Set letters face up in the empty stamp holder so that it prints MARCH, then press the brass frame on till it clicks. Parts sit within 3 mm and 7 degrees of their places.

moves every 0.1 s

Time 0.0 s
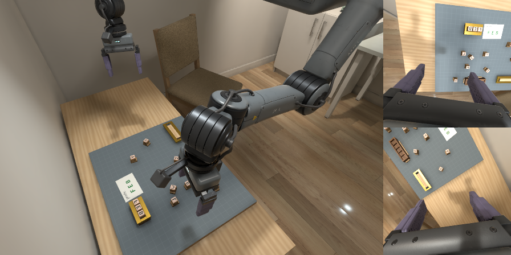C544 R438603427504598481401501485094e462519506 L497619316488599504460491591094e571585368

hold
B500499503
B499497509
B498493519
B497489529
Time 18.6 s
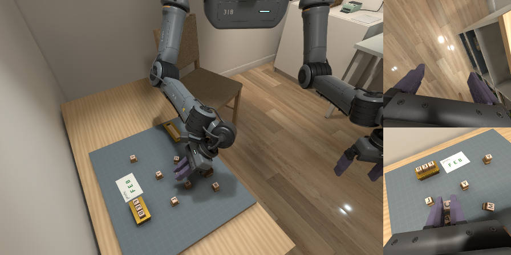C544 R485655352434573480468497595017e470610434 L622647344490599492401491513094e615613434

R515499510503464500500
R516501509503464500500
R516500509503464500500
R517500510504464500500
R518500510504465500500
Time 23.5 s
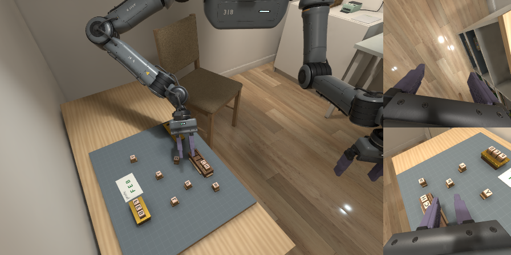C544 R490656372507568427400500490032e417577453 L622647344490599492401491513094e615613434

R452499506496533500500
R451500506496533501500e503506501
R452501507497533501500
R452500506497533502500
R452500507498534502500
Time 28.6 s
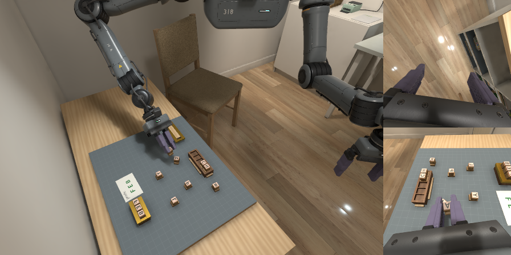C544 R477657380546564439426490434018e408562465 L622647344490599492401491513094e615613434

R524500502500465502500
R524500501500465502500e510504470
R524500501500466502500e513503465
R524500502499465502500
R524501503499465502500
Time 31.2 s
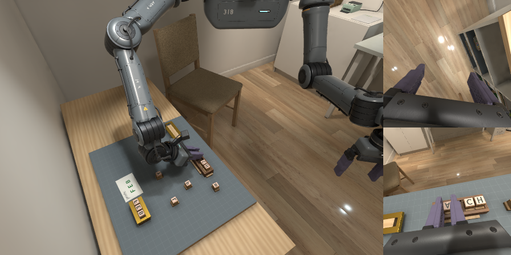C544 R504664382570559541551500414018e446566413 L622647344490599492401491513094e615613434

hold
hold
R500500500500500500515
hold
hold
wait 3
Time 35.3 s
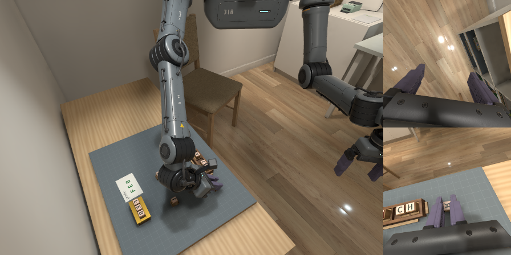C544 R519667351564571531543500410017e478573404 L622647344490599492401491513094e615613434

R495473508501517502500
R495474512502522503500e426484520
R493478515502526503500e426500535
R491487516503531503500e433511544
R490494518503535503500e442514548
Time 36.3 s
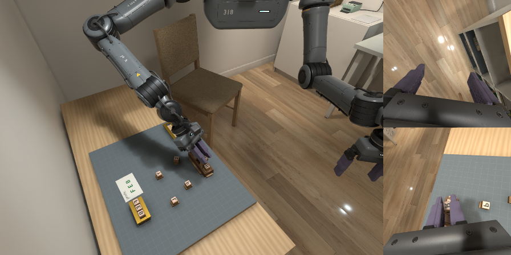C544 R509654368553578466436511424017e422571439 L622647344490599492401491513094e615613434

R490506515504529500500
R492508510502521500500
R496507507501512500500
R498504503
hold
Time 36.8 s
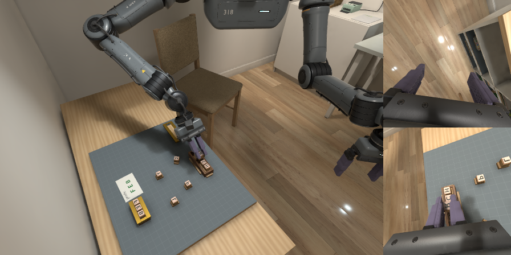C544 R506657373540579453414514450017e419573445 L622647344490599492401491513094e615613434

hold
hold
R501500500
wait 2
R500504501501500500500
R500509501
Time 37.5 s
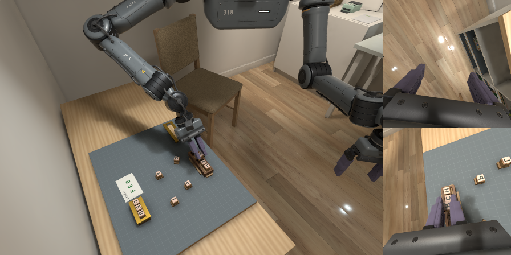C544 R506658373540579454414514450017e419573445 L622647344490599492401491513094e615613434

R500511502
R499510502
R499508499
R500505497499500500500
R501504498493500501500
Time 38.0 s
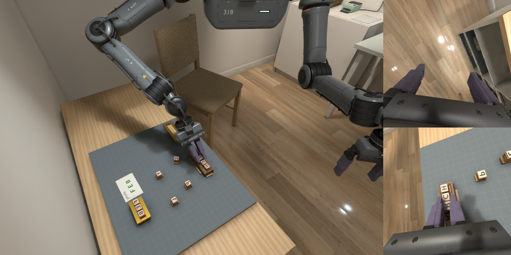C544 R505663373540579454415514450017e420575445 L622647344490599492401491513094e615613434

R501504501487500503500
R500503503487500503500
R500502503490500502500
R499502501494501501500
R500501501
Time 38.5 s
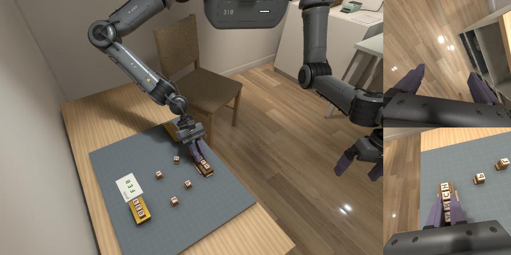C544 R506664374536571439414501449017e420579449 L622647344490599492401491513094e615613434

hold
hold
R500500500500500500515
hold
hold
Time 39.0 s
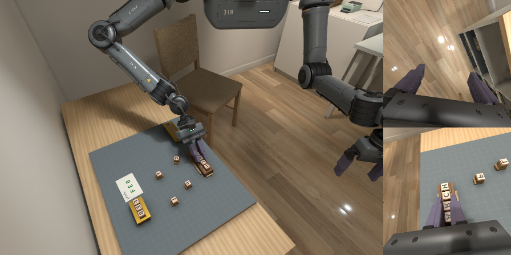C544 R506664374536571439414500449025e420579449 L622647344490599492401491513094e615613434

hold
hold
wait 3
R498492500500497500500
R495484501499492500500
R487482502498484499500
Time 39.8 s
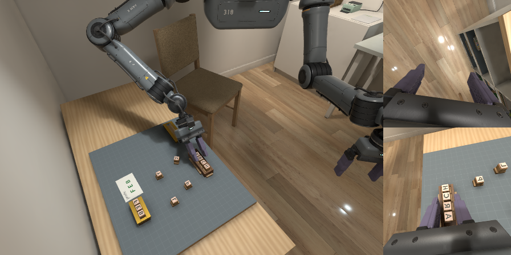C544 R505661374540570441417500444032e418576450 L622647344490599492401491513094e615613434

R479485504497475497500
R473491506497468496500
R470497507497465496500
R471502506497465495500e501490490
R473505506498468495500
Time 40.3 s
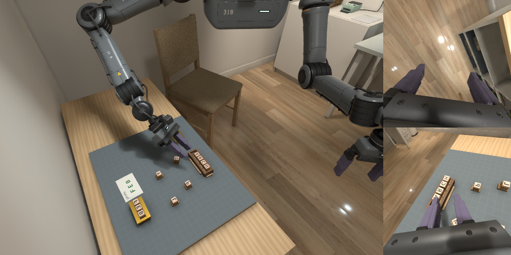C544 R491657378571564469461500408032e413566453 L622647344490599492401491513094e615613434

R479507504499476496500
R487509503500485497500
R495506502500492499500
hold
hold
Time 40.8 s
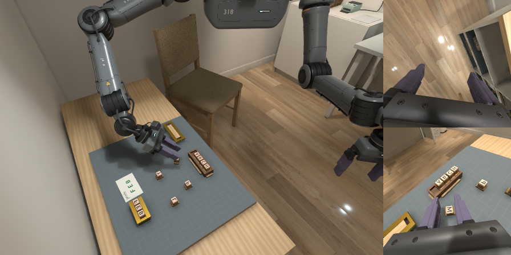C544 R484660379579560489486500401032e416567446 L622647344490599492401491513094e615613434

hold
R500508499
R500516499
R501518501
R500516501
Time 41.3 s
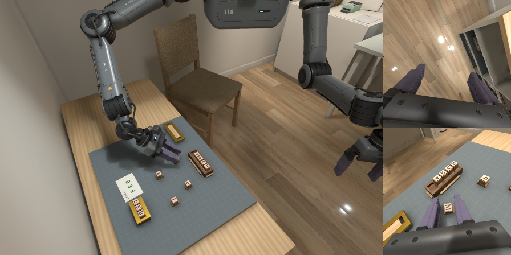C544 R484666379579560489486500401032e418570445 L622647344490599492401491513094e615613434

R499509500
R500503500
hold
R500500500500500500468
hold
hold
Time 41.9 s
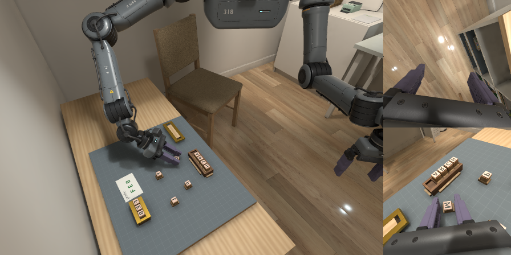C544 R484668379579560489486500401031e419571444 L622647344490599492401491513094e615613434

hold
hold
hold
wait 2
R502488501501504499500
R506477502501510498500
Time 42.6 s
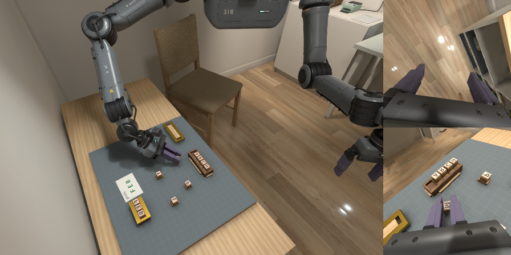C544 R484667379579560488485500401017e418570445 L622647344490599492401491513094e615613434

R511473503501518497500
R516473505502525495500
R519480506502530493500
R520489506501533492500
R520497507500533491500
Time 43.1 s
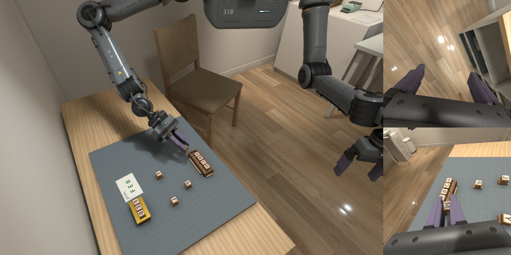C544 R493654382570554452440507420017e410567461 L622647344490599492401491513094e615613434

R517502507499531492500
R513507506499523495500
R508508504499515497500
R504505501500508498500
hold
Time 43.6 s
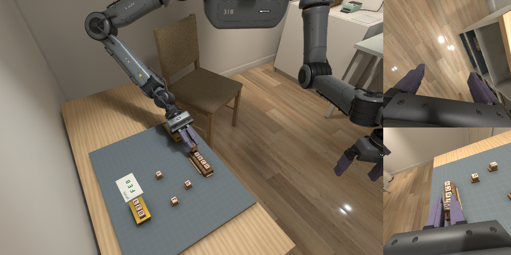C544 R499657384552548429416514448017e413576464 L622647344490599492401491513094e615613434

hold
R500501500
hold
hold
R500504500
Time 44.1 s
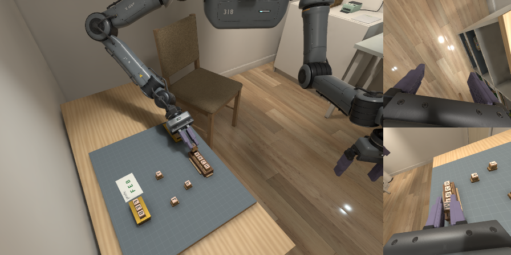C544 R499657384551548429415514448017e413576464 L622647344490599492401491513094e615613434

R501508500e503504495
R501510500
R501510499
R498509500
R497506501500500501500
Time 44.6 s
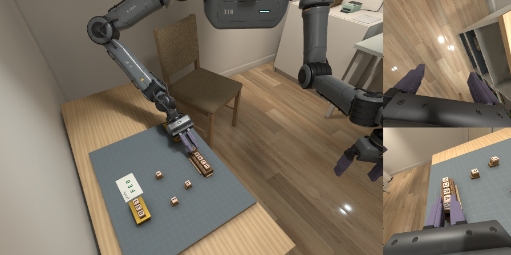C544 R499662384552548429416514448017e415579463 L622647344490599492401491513094e615613434

R499505501502500507500
R502505500503500513500
R503505500504500513500
R503504500503500510500
R501502499501500506500
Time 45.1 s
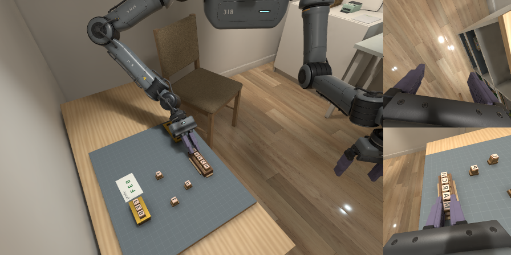C544 R500664384543558431414502449017e415579460 L622647344490599492401491513094e615613434

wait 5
R500501499
hold
hold
R500500500
hold
hold
hold
R500500500500500500515
hold
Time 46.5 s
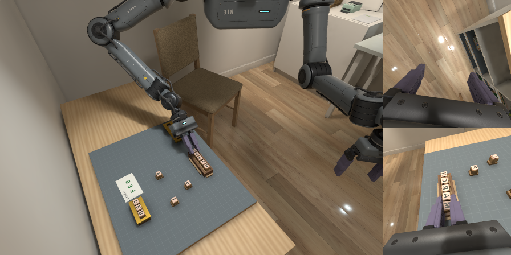C544 R500664384541560431414499449017e415579460 L622647344490599492401491513094e615613434

hold
hold
hold
hold
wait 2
R497493504
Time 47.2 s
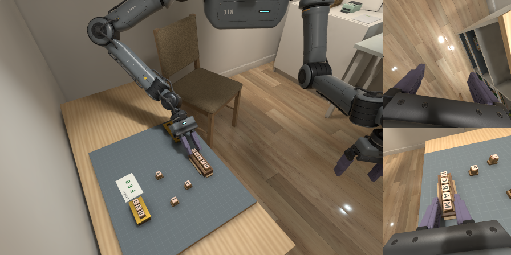C544 R500664384541560431414499449032e415579460 L622647344490599492401491513094e615613434

R493486511500500500532
R484485522501500500500
R477488532
R472494540
R470499543
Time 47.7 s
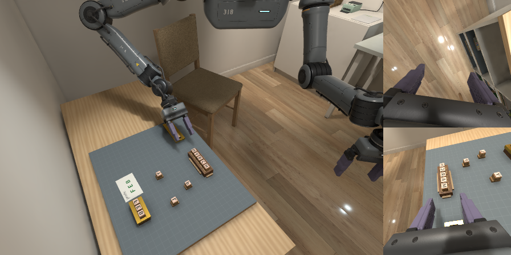C544 R489658400541561432414500449063e409567470 L622647344490599492401491513094e615613434

R471502542500500500500
R473505538
R481507527
R489509516501499500500
R495506507
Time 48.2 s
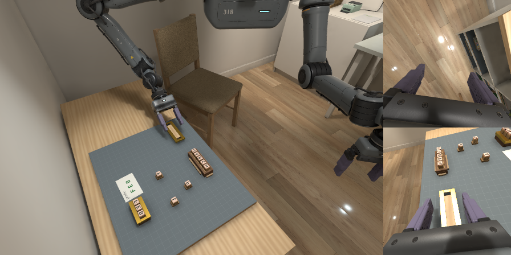C544 R478661415541562433415500448064e406559478 L622647344490599492401491513094e615613434

R498503502
hold
R501500500
hold
hold
R500508500
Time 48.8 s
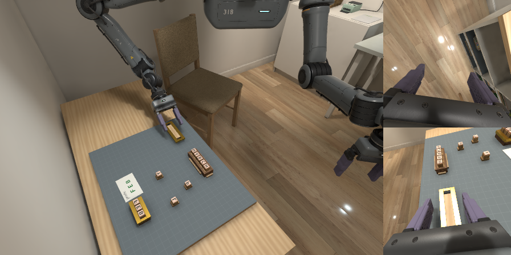C544 R478662415541562433415500448064e406559478 L622647344490599492401491513094e615613434

R500516500
R501517500
R501515500
R500509500
hold
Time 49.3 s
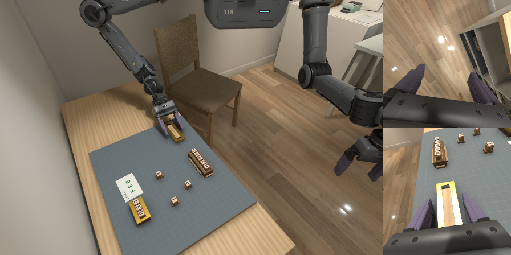C544 R478669415541562433415500448064e407565476 L622647344490599492401491513094e615613434

hold
R500500500500501500460
R500500500500501500460
R500500500500500500460
R500500500
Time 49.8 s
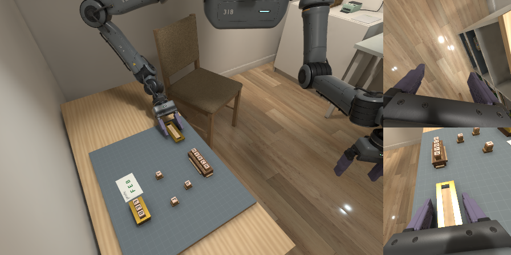C544 R478669415541562433414500449064e407565476 L622647344490599492401491513094e615613434

hold
R500500500500500500460
R500500500500500500490
R500500500500500500490
R500500500500500500490
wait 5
R502490497
R506480491
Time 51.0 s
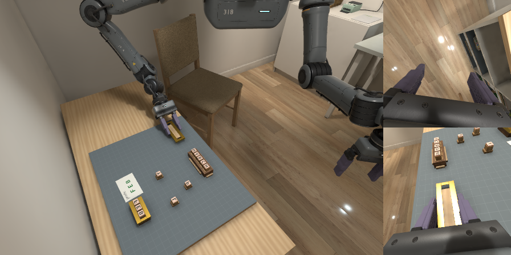C544 R478667415541562433414500448044e407564477 L622647344490599492401491513094e615613434

R512476481
R520477471
R526484462
R529493457
R530497455e512523471
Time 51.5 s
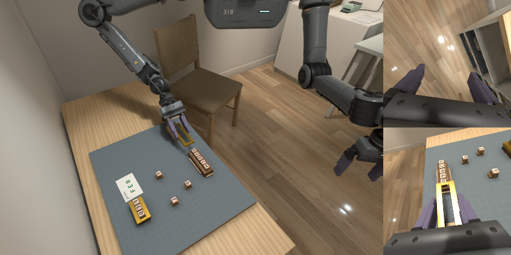C544 R490658398541562433414500448044e408567471 L622647344490599492401491513094e615613434

R530499455
R529501457
R527504461
R520506470
R513507481
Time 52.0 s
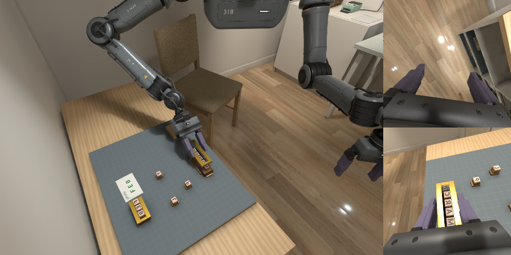C544 R505660376541562433414500448044e417579455 L622647344490599492401491513094e615613434

R505505492
R501502498
hold
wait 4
R500500501
hold
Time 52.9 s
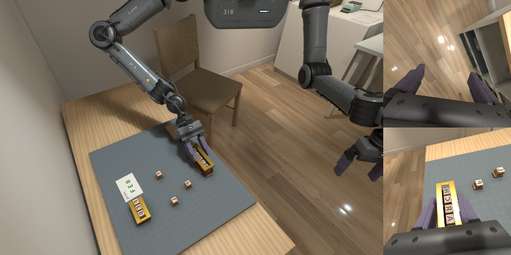C544 R506661374541562433414500448044e419580454 L622647344490599492401491513094e615613434

hold
hold
R499503500501500499500
R499506500502500499500
R500507499503500498500
R500507499503500498500
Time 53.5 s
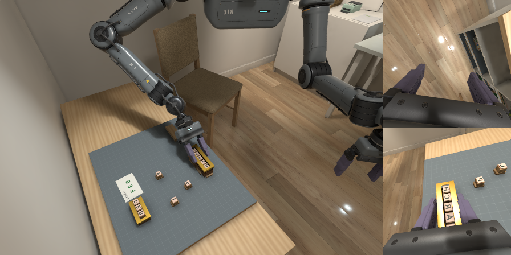C544 R506663374542563434414503448044e419581453 L622647344490599492401491513094e615613434

R499506498504500498500
R500505499504500497500
R500503501
R500502503
R500502503497500502500
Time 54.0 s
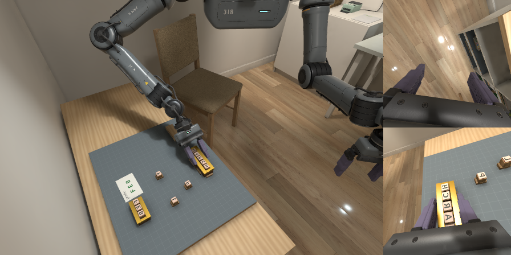C544 R506665374544564437415508449044e419581453 L622647344490599492401491513094e615613434

R500504502495500504500
R500504502495500504500
R500503501497500503500
hold
hold
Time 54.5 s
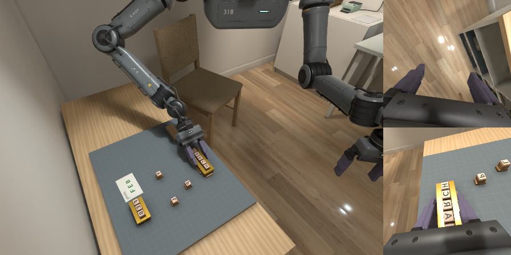C544 R506667374541562433414500448044e420584453 L622647344490599492401491513094e615613434

R500500501499500500500
hold
hold
R500502501
R500505501
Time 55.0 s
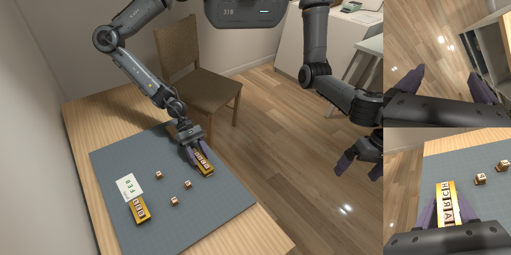C544 R506667374541561432414500448044e421584454 L622647344490599492401491513094e615613434

R500506500
R500508500
hold
hold
hold
R500504501
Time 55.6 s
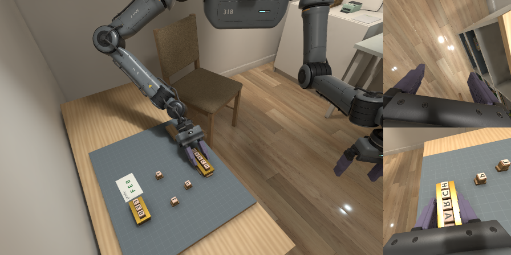C544 R506668374541561432414500448044e421584454 L622647344490599492401491513094e615613434

R499501502
R499500502
R500500501501500501516
hold
hold
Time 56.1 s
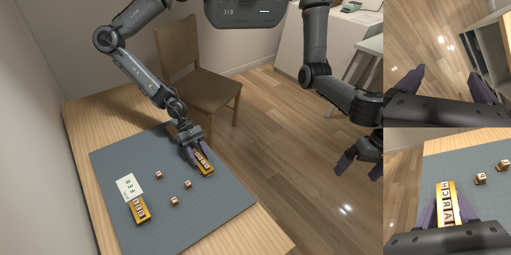C544 R506667374541561432414500449044e421584454 L622647344490599492401491513094e615613434

R499501501500500500500
R499500501
hold
R500498499
R500492500
